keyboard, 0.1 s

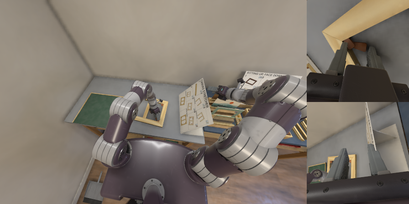R 400 532 456, -28 62 74, 86 50 -9, 40. L 32 852 405, 22 90 -36, -49 43 76, 42. Base. Camera 879, 0 83 56, 100 0 0

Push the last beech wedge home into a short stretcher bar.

L> d1 f1 s1
